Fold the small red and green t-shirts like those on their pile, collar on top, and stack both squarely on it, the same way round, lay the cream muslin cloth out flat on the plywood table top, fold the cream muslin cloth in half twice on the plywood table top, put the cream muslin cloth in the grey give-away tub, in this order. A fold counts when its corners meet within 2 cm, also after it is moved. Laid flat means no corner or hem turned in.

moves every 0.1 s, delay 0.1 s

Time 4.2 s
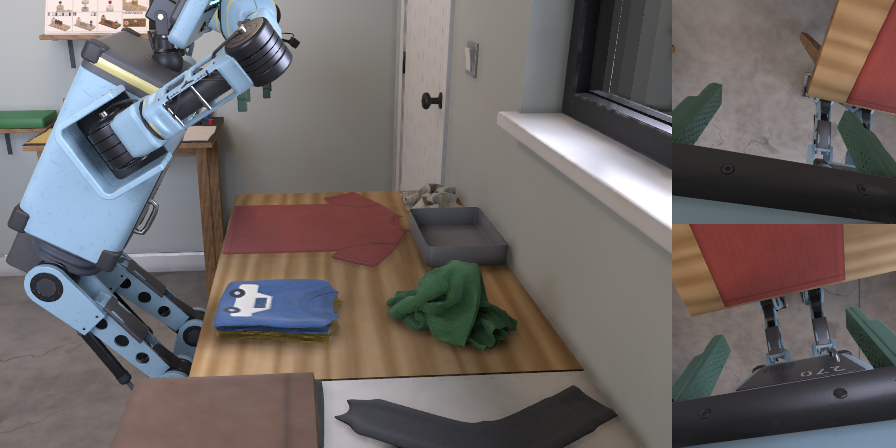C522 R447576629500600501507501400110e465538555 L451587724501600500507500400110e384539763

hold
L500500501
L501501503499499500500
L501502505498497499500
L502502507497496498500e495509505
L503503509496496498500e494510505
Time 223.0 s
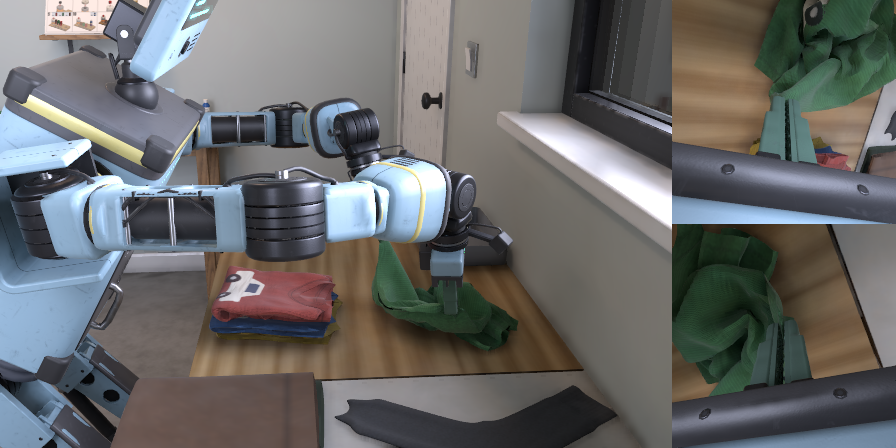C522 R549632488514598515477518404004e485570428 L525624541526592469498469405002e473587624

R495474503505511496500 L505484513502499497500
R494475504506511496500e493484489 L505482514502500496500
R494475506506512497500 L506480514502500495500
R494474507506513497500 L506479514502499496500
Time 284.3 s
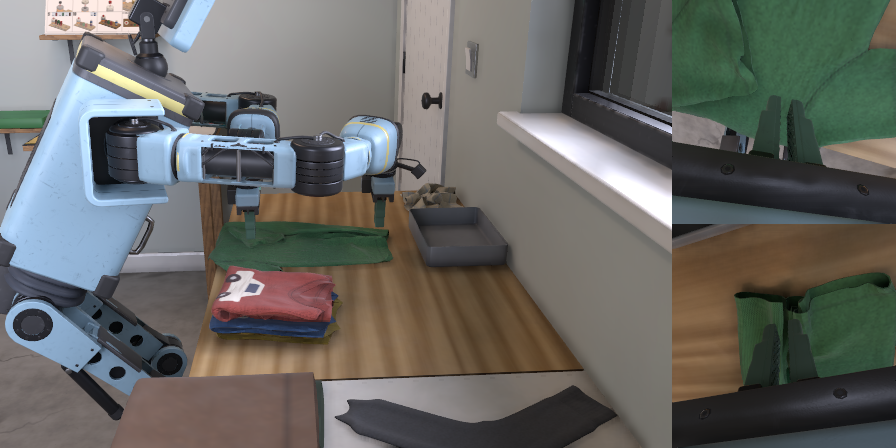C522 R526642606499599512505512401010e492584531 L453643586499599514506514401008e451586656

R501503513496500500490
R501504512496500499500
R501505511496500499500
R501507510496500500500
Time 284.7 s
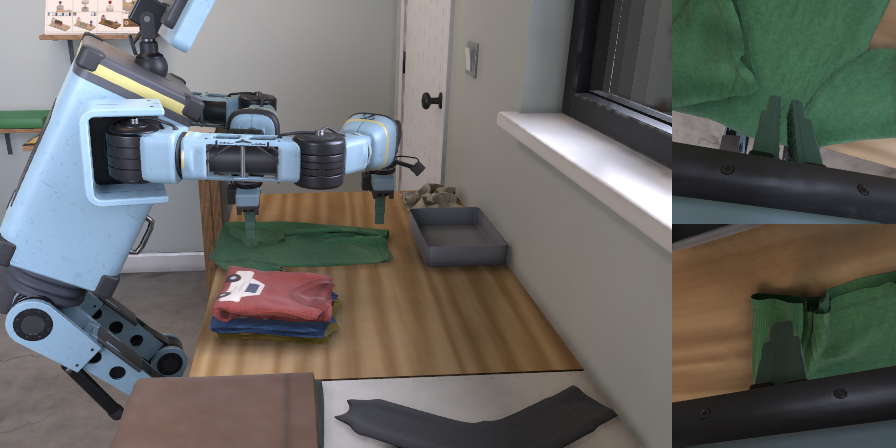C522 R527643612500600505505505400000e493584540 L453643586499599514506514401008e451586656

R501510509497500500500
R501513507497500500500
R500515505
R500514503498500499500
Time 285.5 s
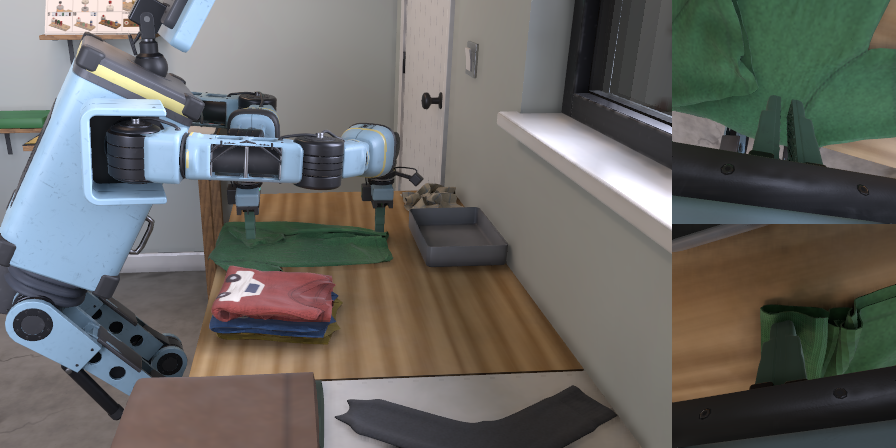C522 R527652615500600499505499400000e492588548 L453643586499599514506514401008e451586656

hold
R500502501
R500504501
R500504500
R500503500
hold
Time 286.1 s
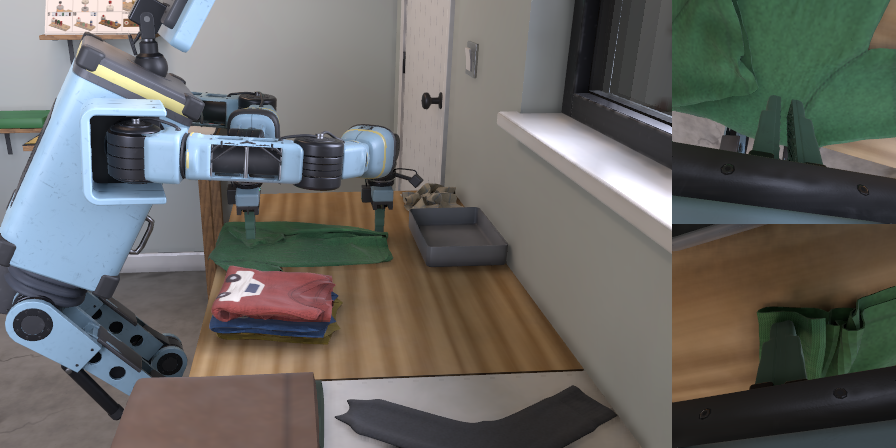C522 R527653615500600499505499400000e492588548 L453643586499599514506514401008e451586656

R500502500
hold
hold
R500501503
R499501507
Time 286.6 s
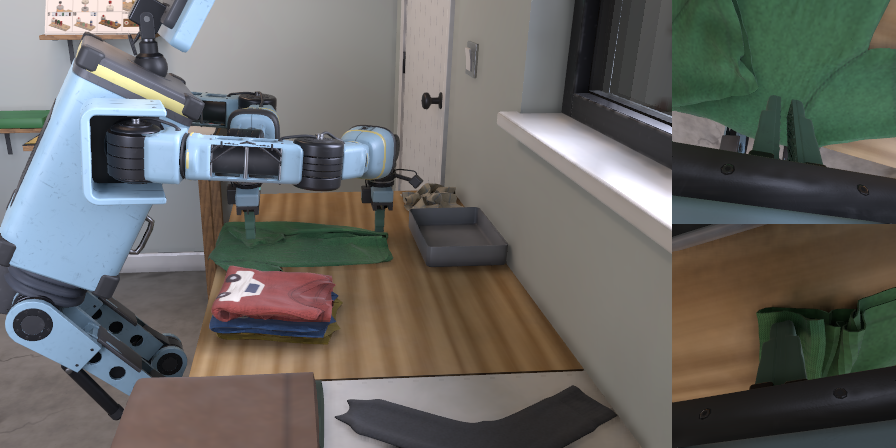C522 R527653616500600499505499400000e492588549 L453643586499599514506514401008e451586656

R498502509
R498502508
R498501508
R498501509
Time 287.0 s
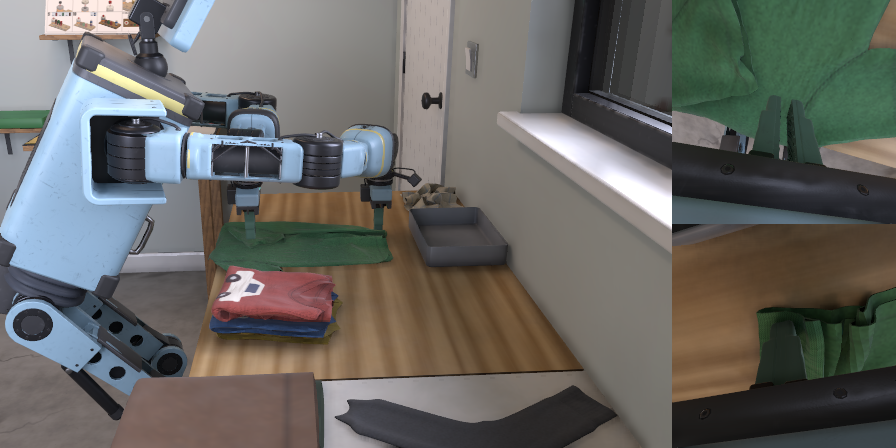C522 R527653619500600499505499400000e491589552 L453643586499599514506514401008e451586656

R499502509
R499502509
R498502509
R498502509
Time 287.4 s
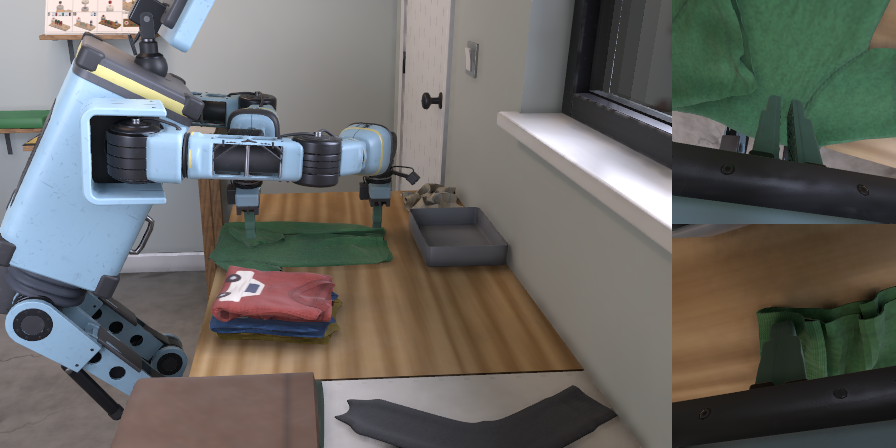C522 R526653623500600499505499400000e491589556 L453643586499599514506514401008e451586656

R498501509
R498502509
R498502508
R498502508
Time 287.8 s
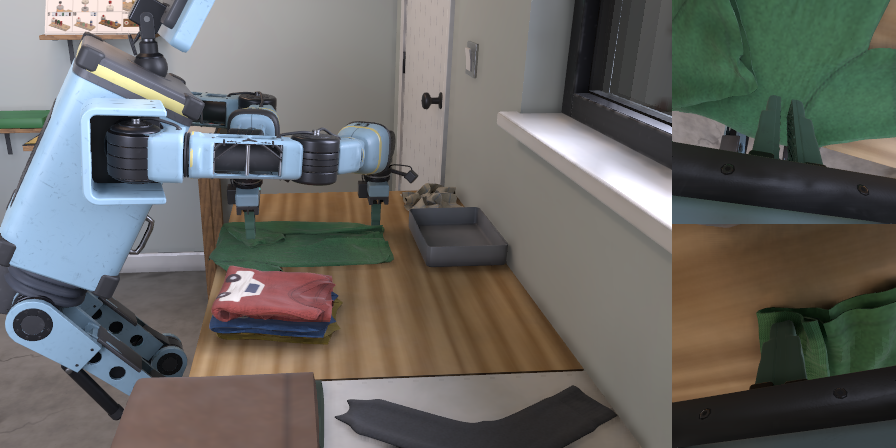C522 R525653626500600499505499400000e490589559 L453643586499599514506514401008e451586656

R499502505
hold
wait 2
R499502503
R499501505501499500500
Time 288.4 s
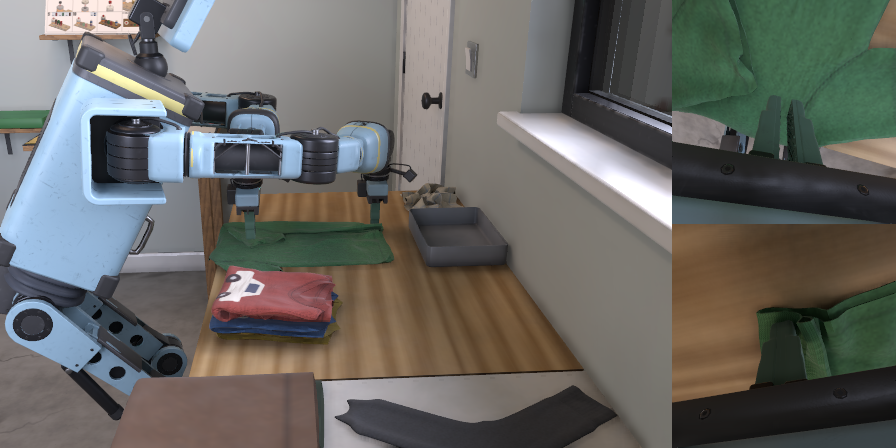C522 R525653627500600499505499400000e489589561 L453643586499599514506514401008e451586656

R499502506
R499502507
R499501507
R499502507
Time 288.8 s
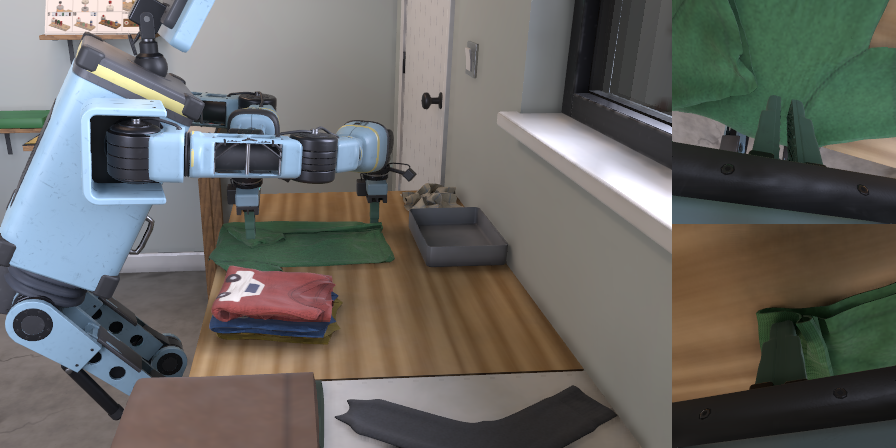C522 R525653630500600500506500400000e489589563 L453643586499599514506514401008e451586656

R499502507
R498502507
R498502507
R499501507
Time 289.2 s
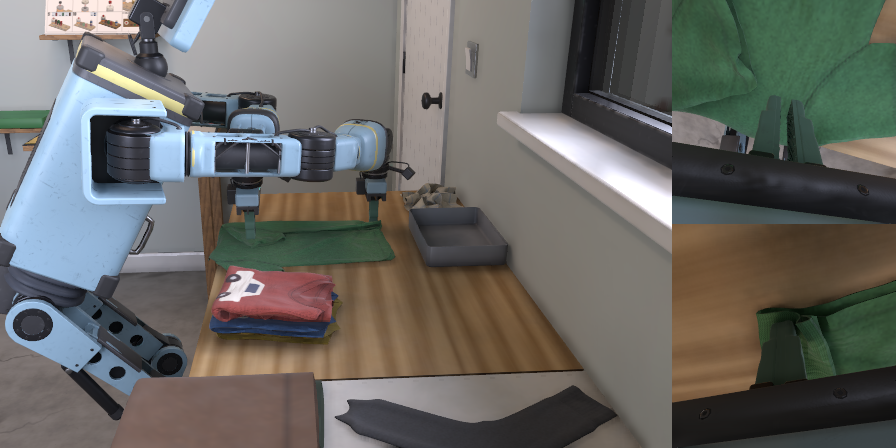C522 R524653633500600500506500400000e488589566 L453643586499599514506514401008e451586656

R499502506
hold
hold
hold
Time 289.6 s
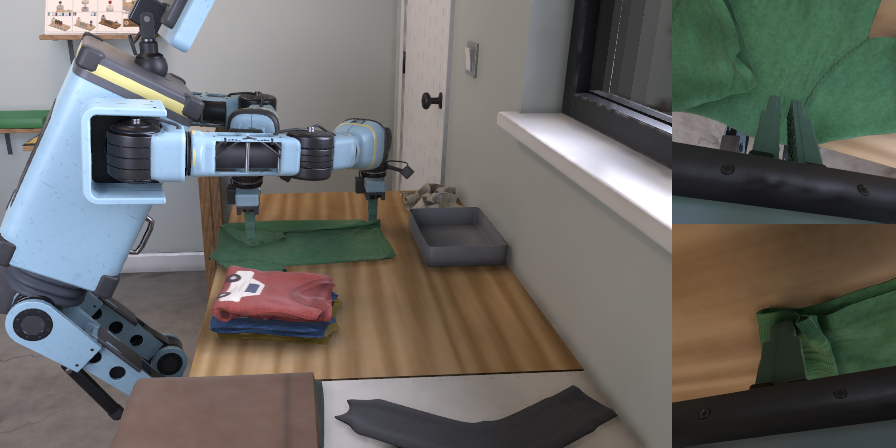C522 R524653634500600500506500400000e487589568 L453643586499599514506514401008e451586656

hold
R500497500500499500500 L501498502499499500503
R500492500500499500510 L501495504498499500504
R500488500500499500506 L500493506498499500500
R500487499 L500493507498498499500
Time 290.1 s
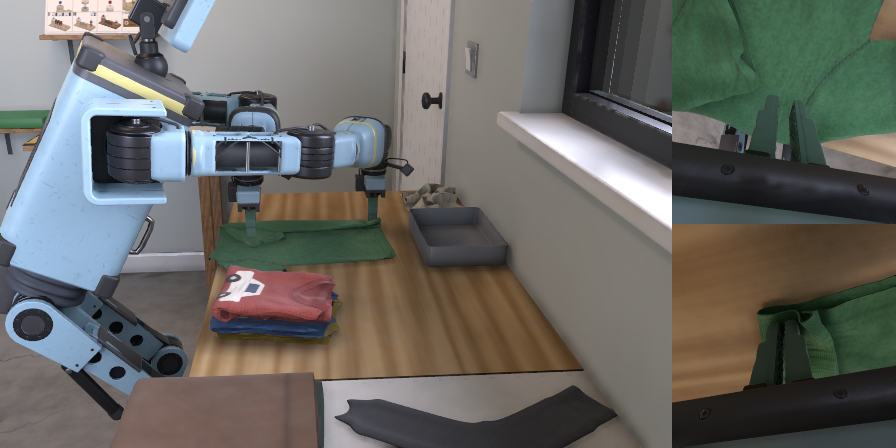C522 R524651634500600500507500400003e487588567 L453641588498599512508512401012e451586658

R500487498500499500504 L501494509497498499500
R501488498 L501494510497498500503
R501488498500498501500 L501495512498498500500
R501489497500498501504 L501495514498498500500
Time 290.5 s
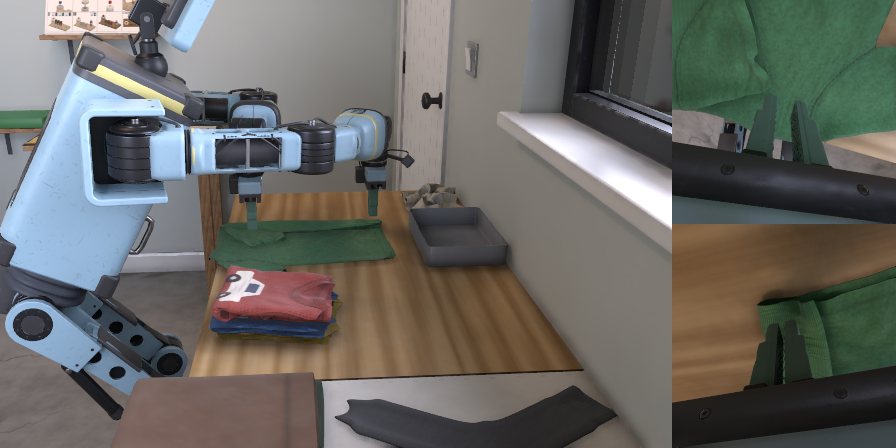C522 R524645634500600500509500400004e488585566 L453638592499600508511508401015e450585665

R501489494500498500500 L501496518498497500500
R500490491500497500500 L502497522498497500500
R501490486500496500500 L503498527499497500500
R501489482500496500503 L504497532499496500503
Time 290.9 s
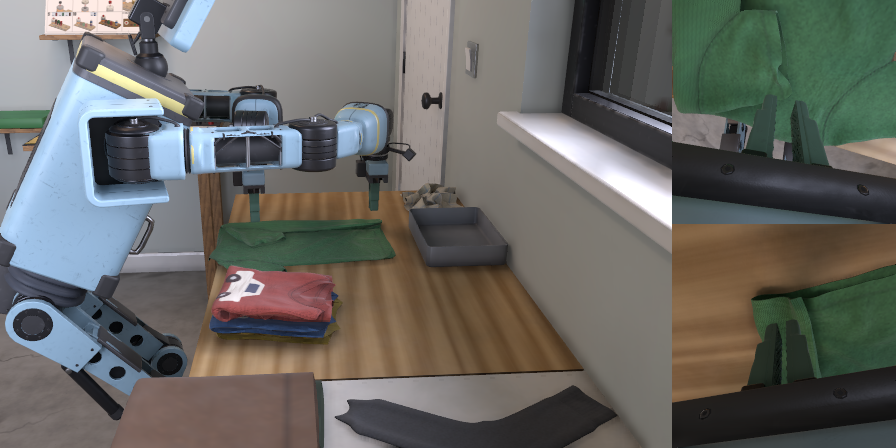C522 R525641630500600500514500401007e490583561 L454637602499600505515505401015e449585675

R502489478500496500500 L505497536499496500500
R501490474500496500503 L506498539498496500500
R501491471500495500500 L507498541498496500500
R501491470500495500500 L508498542499496500500
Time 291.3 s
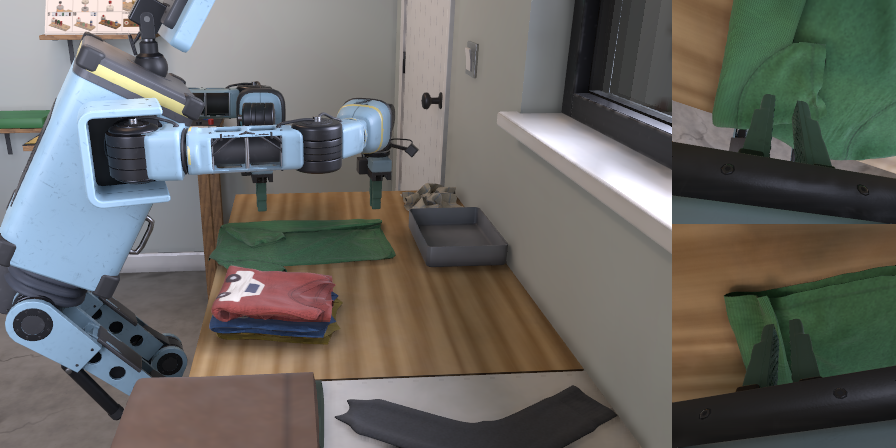C522 R525636619500600500520500402012e492580549 L457636618499600502521502402018e443586692

R501493470500496500500 L508499539499496500500
R501495470500496501504 L508500536498496500503
R499498471500495501500 L510500532499496499500
R497499473500495500500 L512500528500496500500
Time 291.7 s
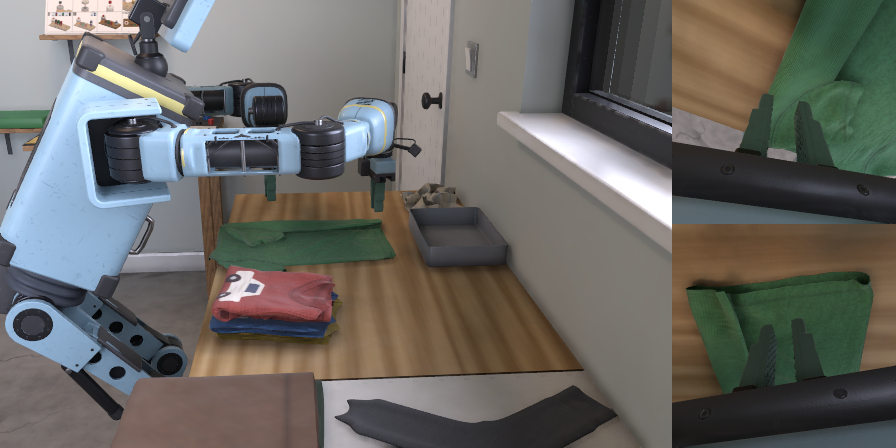C522 R525634606500600501527501404016e493579536 L461635634500600500527500404021e435586706

R493500472500495500500 L516500525500495500500
R489500471499496500504 L519500525500495500504
R485501470499496500500 L523500524500495500500
R482500471500495500500 L526500523500495500500
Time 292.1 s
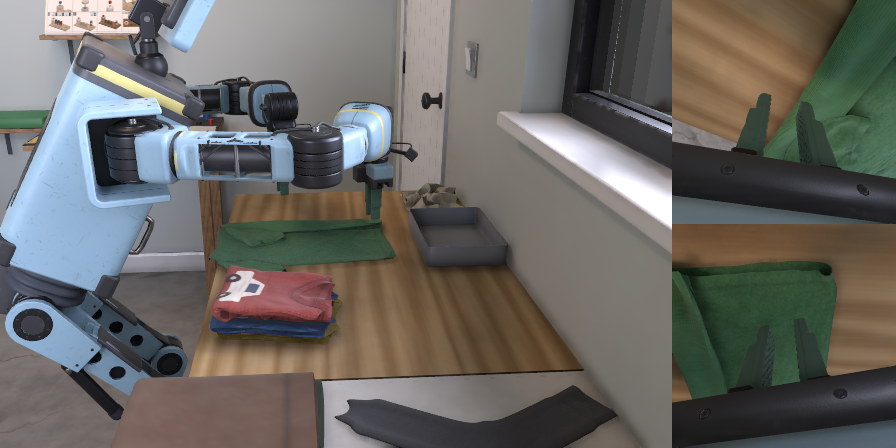C522 R520634594500600500533500406020e491580522 L469635645499600500534500406025e431586711

R480500474500495501500 L527500519500496500500
R478500477500495501504 L528500516500496500504
R478500482500495500500 L529501512500495500500
R479500487500496500500e494497483 L528501509500495499500
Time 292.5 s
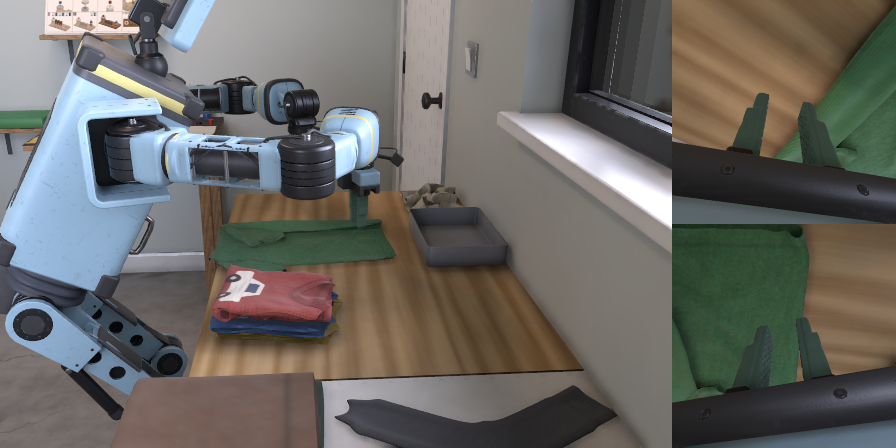C522 R511634584500600501541500409024e488580510 L481636652499600500540500408029e432586711

R480500493500496501500 L527501504500496499500
R481500498500496501500 L525501501500496500503
R482501500499496500500 L524501499500496500500
R481501500499497500503 L524501498500496500500
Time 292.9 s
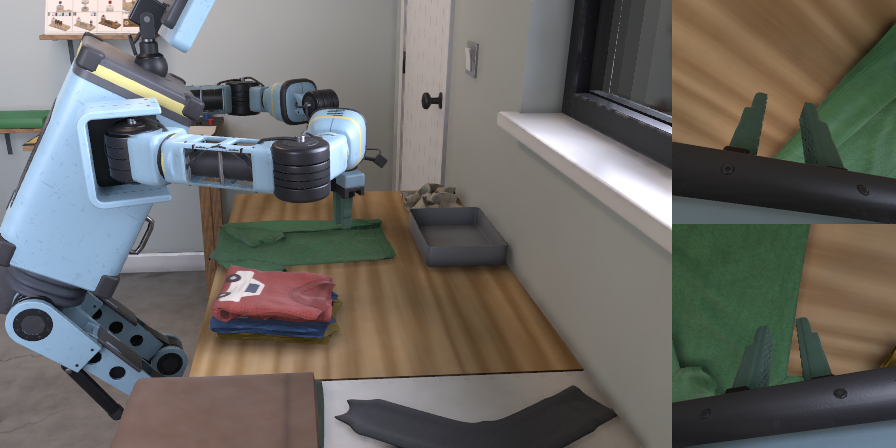C522 R503634582500600500546500411024e486579507 L493636653499600500546500411032e436586705

R481501501500497500500 L524501498500497499500
R481501501500497500500 L524502498500497499503
R481502501500496500500 L523502497500497500500
R482502501500497501500 L522502497500497500500
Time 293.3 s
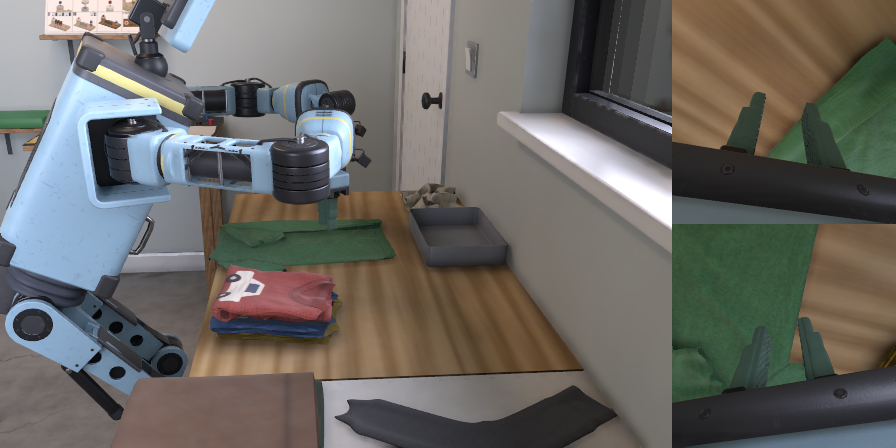C522 R494634583500600500550500414027e486580506 L503637653499600500550500413035e441585697

R482502501500497501500 L522501497500497500500
R482501501500497500503 L522501497500497499503
R482501501500497500500 L521502496500497499500
R483502502500497500500e501498501 L520502496500497500500
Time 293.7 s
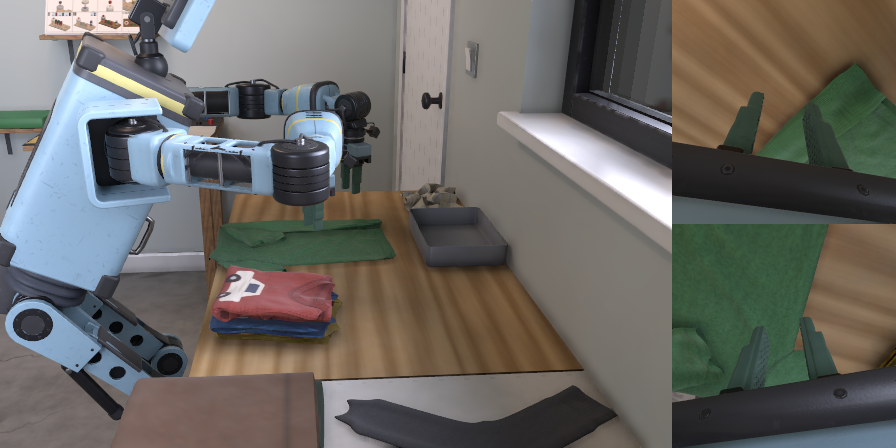C522 R486635583500600500554500416030e486580506 L512638651499600500554500416038e445585688

R484502502e501498502 L519502495500497500500
R484502501500498500500e501499503 L518502495
R485502501500497500500 L517502495500498499500
R486502502 L515502496500498500500
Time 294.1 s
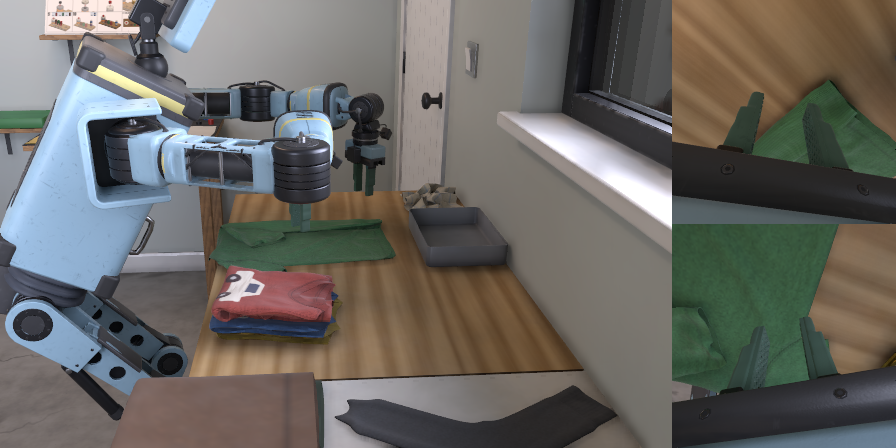C522 R480636584500600500557500418030e487580507 L520639649499600500557500418038e449584677

R492500502 L510500497
hold
hold
hold
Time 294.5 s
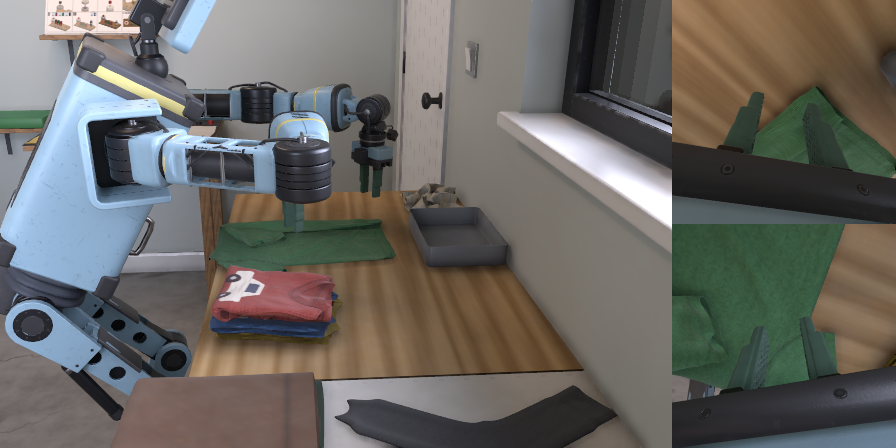C522 R478636584500600500558500418030e487580508 L523639649499600500558500418038e450584672

B500501496
B500505487
L500500500 B500510473
R499500500500499500500 B500515459
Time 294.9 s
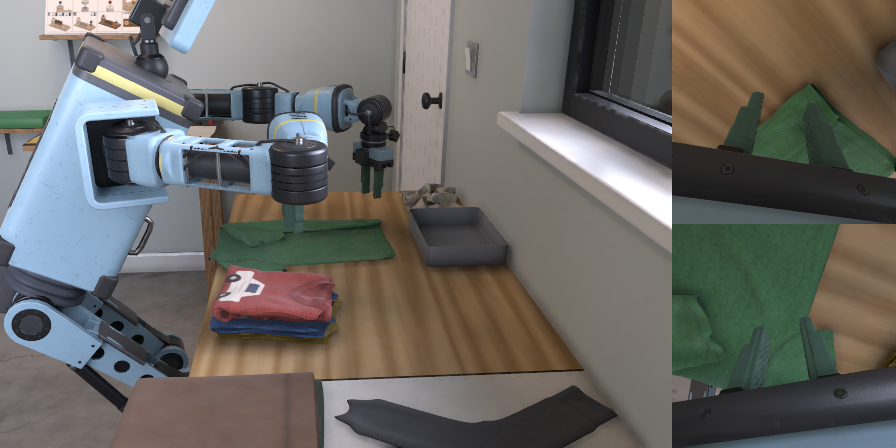C522 R477636582500600500554500416030e483580505 L524639644499600500554500416038e452584671

B500520447
B500523438
B501525431
R500500501 B501526427
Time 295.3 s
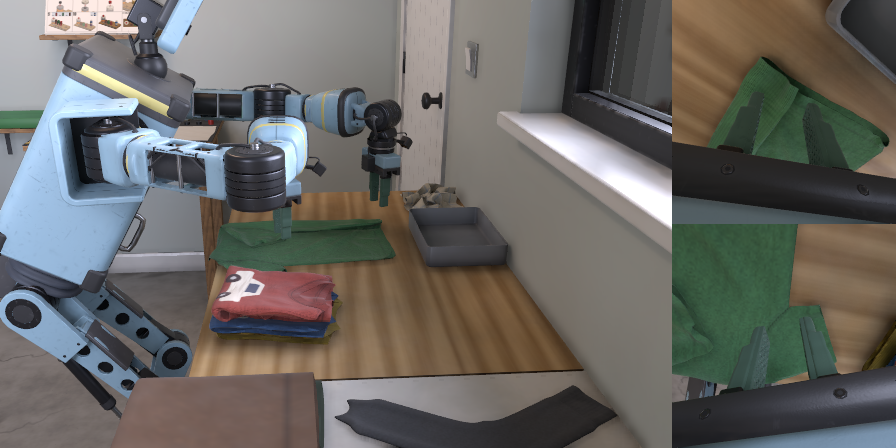C522 R470636572500600500539500408030e463580496 L528639625499600500538500408038e462584664

B501527427
B501526429
B501524434
B501521442
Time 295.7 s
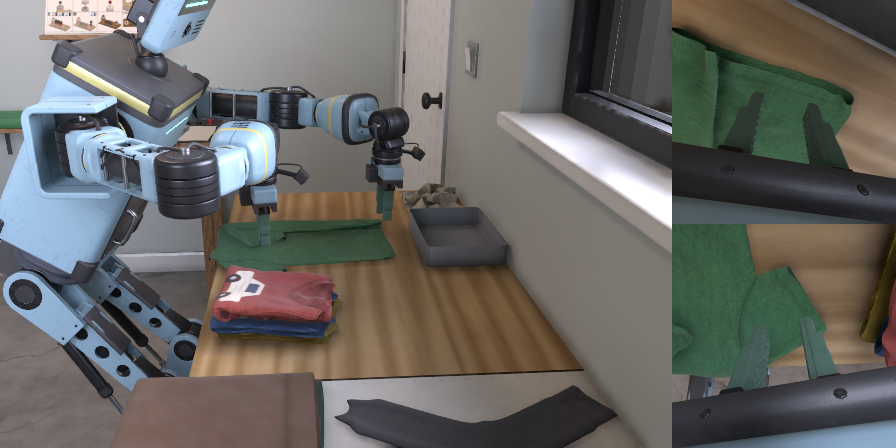C522 R461636563500600500519500402030e437580489 L529639602499600500518500402038e473584654

B500517453
B500512465
B500507479
hold
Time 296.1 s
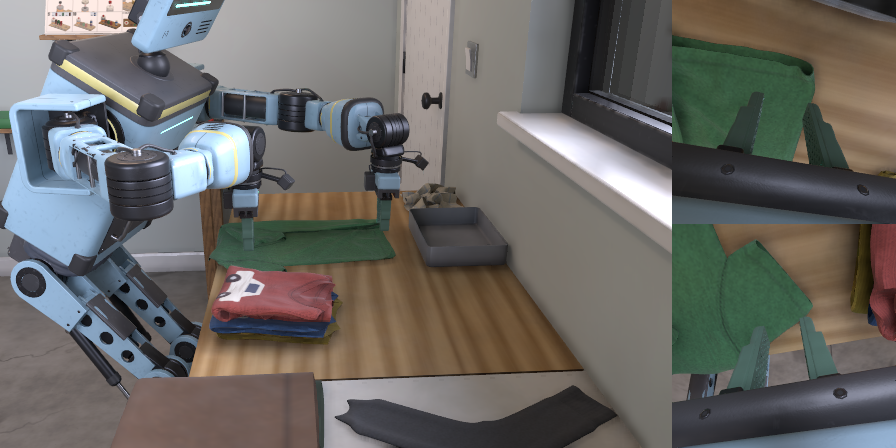C522 R455636558500600500508500400030e424580488 L527639590499600500507500400038e477584648

hold
hold
hold
R500505500 L500505498
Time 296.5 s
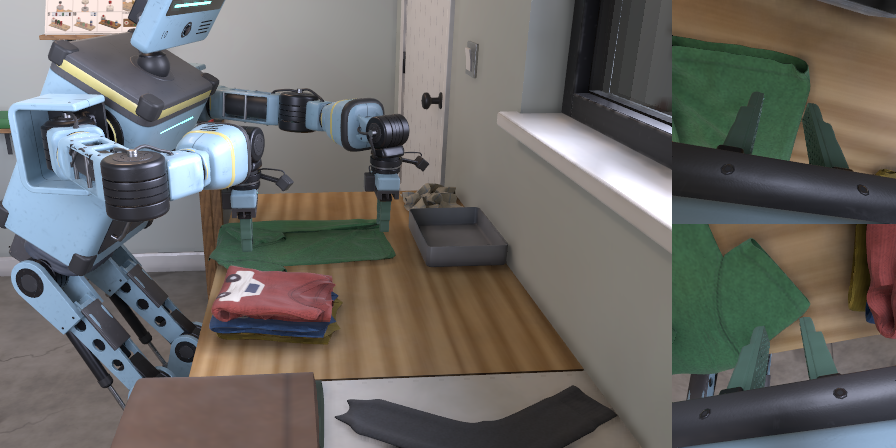C522 R455636558500600500508500400030e424580488 L527639590499600500507500400038e477584648

R500510500 L500510496501500500500
R499514500 L500513495
R499516500500501500500 L500514494501501500496
R499517500 L500516494502500500500
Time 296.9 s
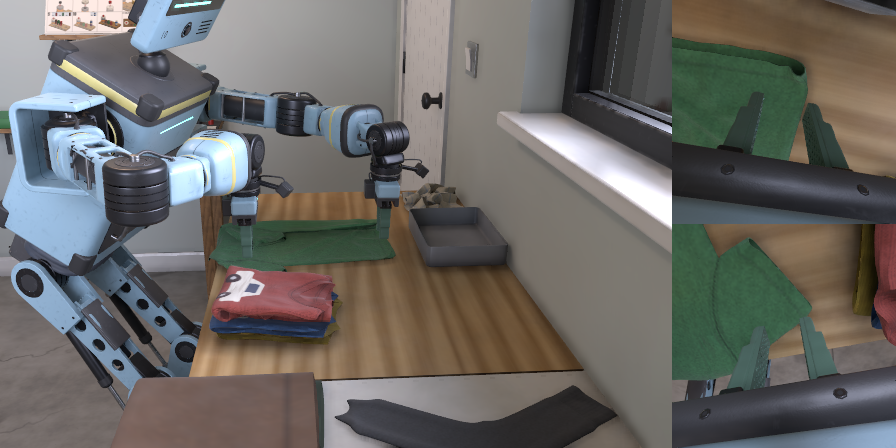C522 R455642558500600500507500400030e424583488 L527644588499600502506502400038e475586643

R500517500 L499516492502500499495
R500517499 L499516493
R499517500500501500500 L500513495501501500500
R499515500 L501508497
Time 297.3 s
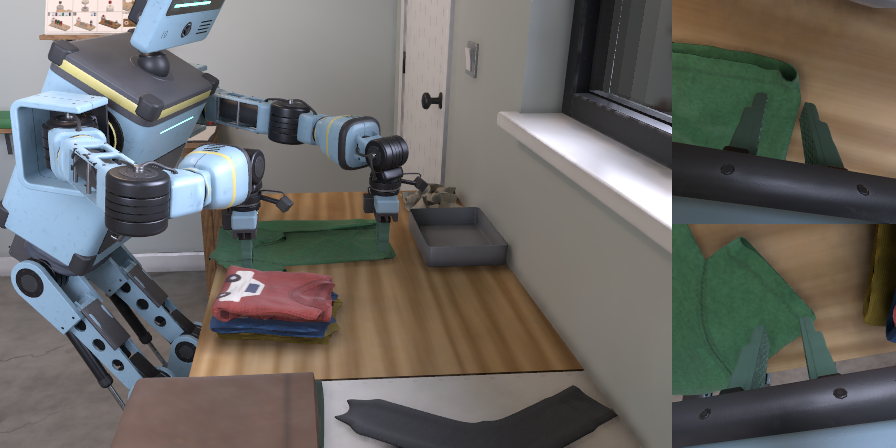C522 R455649558500600500506500400030e424587488 L527650586499600504506504400033e470588634

R499512500
R500506500 L500501500
R500502500
hold
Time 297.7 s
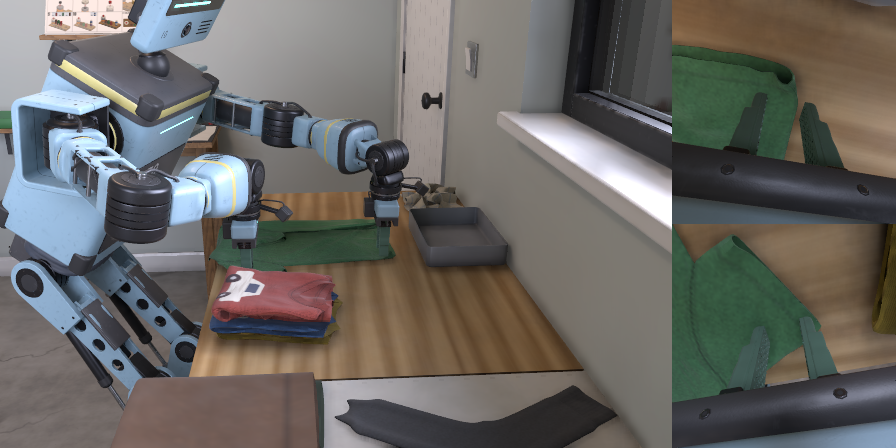C522 R455653558500600500506500400030e423589488 L527651585499600504506504400033e468589632

hold
R500501500 L500501499
R500503500 L499507498
R500505500 L499508498
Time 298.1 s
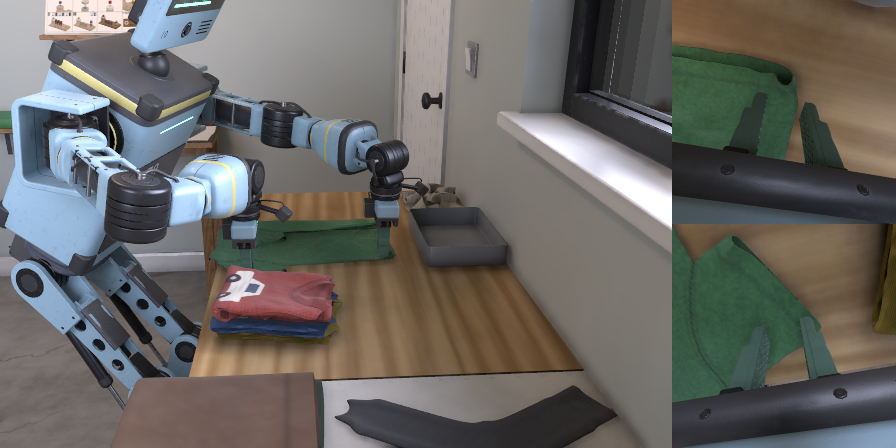C522 R454653558500600500506500400030e423589488 L527652585500600504506504400033e467589630

R500504500
R500500500 L500500500
R500500500 L500500500
hold
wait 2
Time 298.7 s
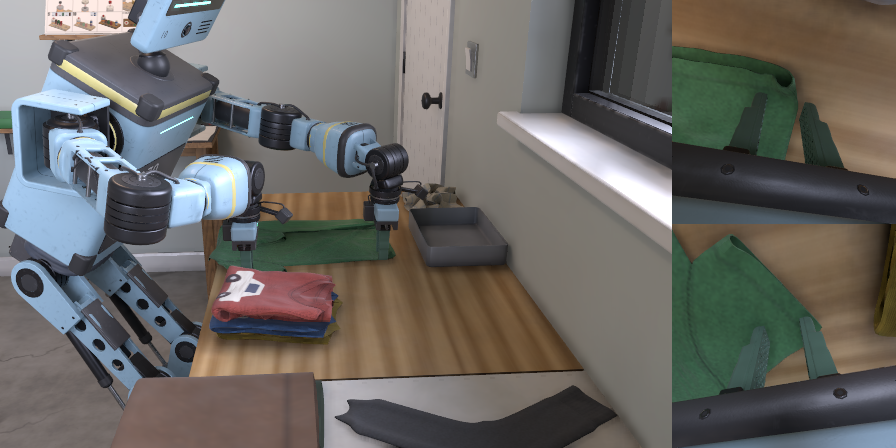C522 R454654558500600500506500400030e423590488 L527653585499600504506504400033e467589630

hold
R499500501 L499500501 B501499500
R498500503 L498499503 B502498500
R497500504 L498500505 B504497500
R497500505 L497500505 B505496500
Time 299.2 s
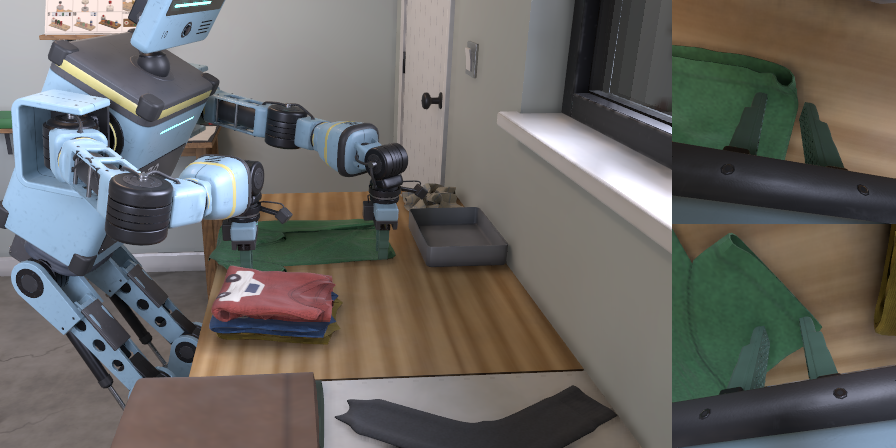C522 R454653558500600500506500400030e425590488 L527653585500600504506504400033e472590636

R496500505 L496500505 B506496500
R495500505 L496500506 B506495500
R495500506 L496500506 B505495500
R496500505 L496500505 B505496500
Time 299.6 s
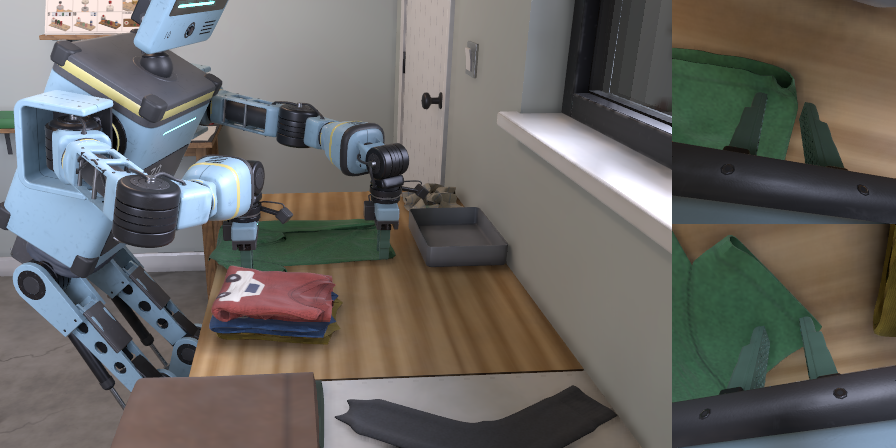C522 R455653558500600500506500400030e428590487 L527653585499600504506504400033e478591641

R497500504 L496500504 B504497500
B503498500
R499500501 L499500501
hold
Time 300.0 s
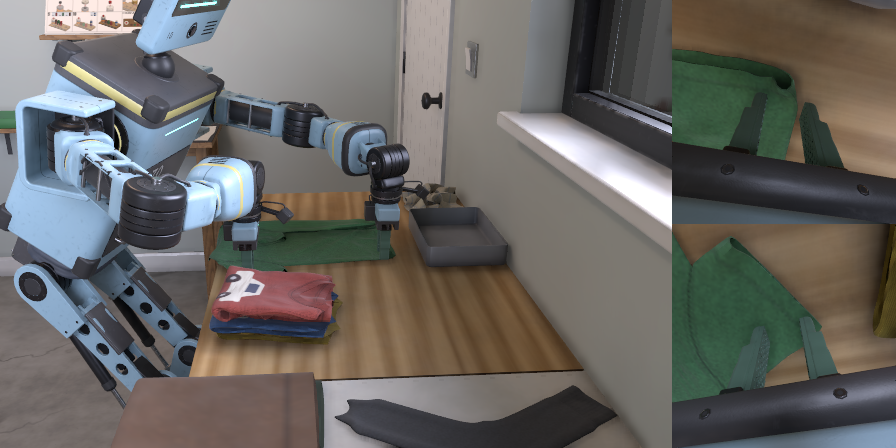C522 R455653558500600500506500400030e430590486 L527653585499600504506504400033e480591643

hold
hold
hold
L500501500
R500501500 L500503500501500500500
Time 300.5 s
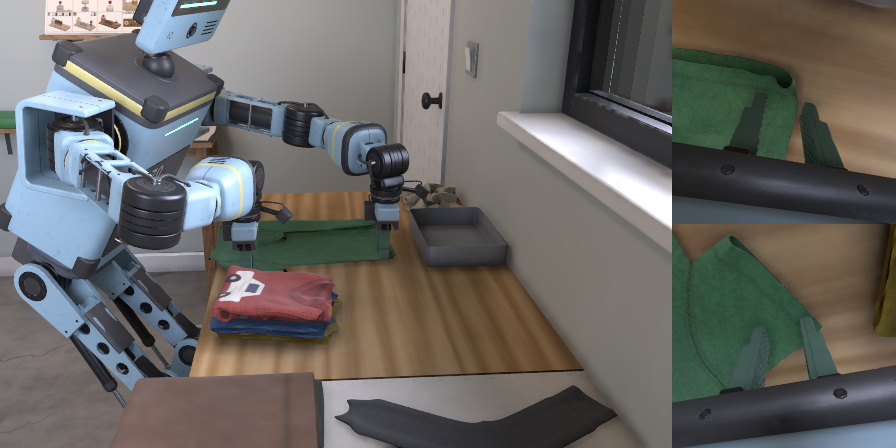C522 R455653558500600500506500400030e430590486 L527653585499600504506504400033e480591643

R500503500 L500506499
R500504500 L500508498501500500500
R500504500 L500508499
L500506500
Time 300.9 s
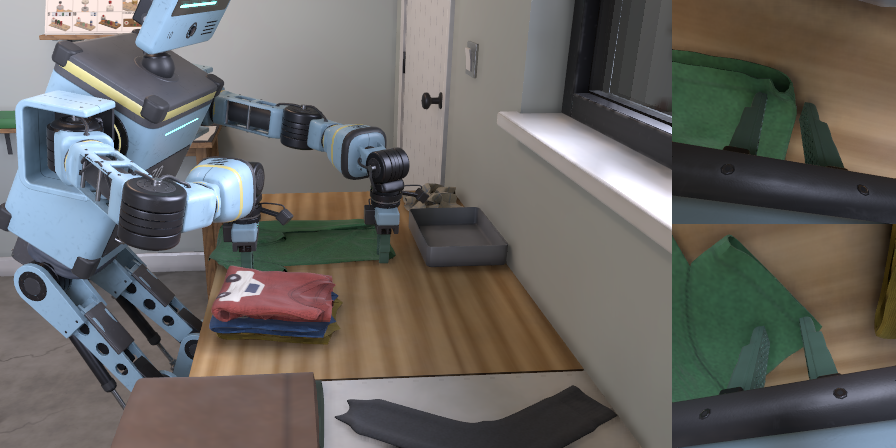C522 R455654558500600500506500400030e430591486 L527655584499600505506505400033e479592641

L500506500
L500505500
L500504500
hold
R500503500501500500496 L500504500500500500495
R500503501 L500503501
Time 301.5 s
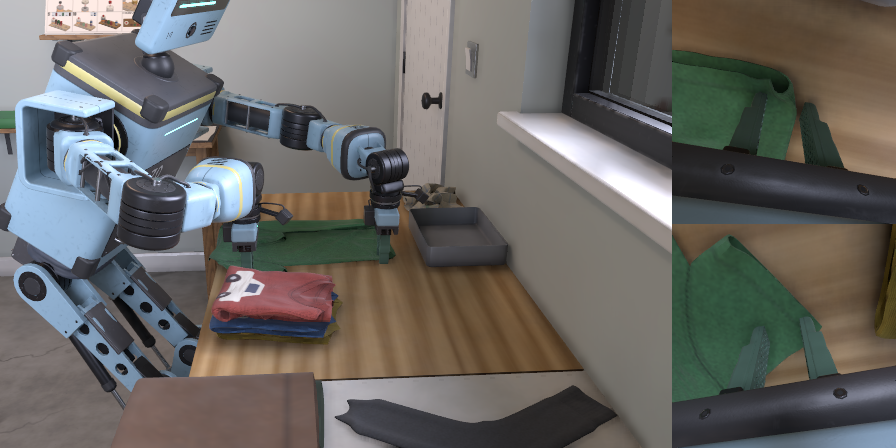C522 R455654558500600500506500400027e429591486 L527655584500600505506505400028e479592641

R500503502500500501496 L500503502500500500494
R500503502 L500503503
R500503502500500500496 L500503503500500500497
R499503503 L500504503
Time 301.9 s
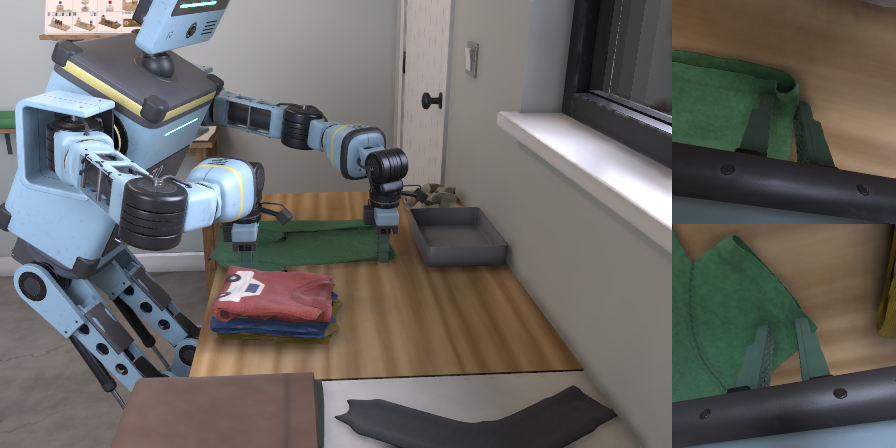C522 R455654559500600500506500400019e430591486 L527655585500600505506505400019e480592642

R499503503501500500496 L500504503500500501496
R499503503 L500503504
R500503503500500501496 L501503503500500500496
R500503503 L501504503
